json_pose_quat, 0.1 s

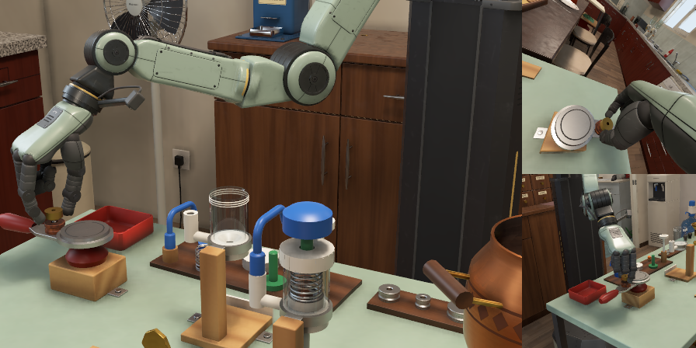R 733 -188 118, 0 0 -100, 99 -11 0, 15, tips 16 34 149, 23 82 150, 8 53 84, -14 50 75. Camera 1268 853 563, -65 -69 -33, -73 69 0
{"arm": {"position": [0.733, -0.188, 0.118], "rotation": [0.001, 0.744, 0.668, 0.002], "gripper": 0.015, "thumb": [0.016, 0.034, 0.149], "index": [0.023, 0.082, 0.150], "middle": [0.008, 0.053, 0.084], "ring": [-0.014, 0.050, 0.075]}}

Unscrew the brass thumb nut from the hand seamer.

{"arm": {"position": [0.733, -0.187, 0.118], "gripper": 0.000, "thumb": [0.020, 0.047, 0.146], "index": [0.022, 0.068, 0.147]}}
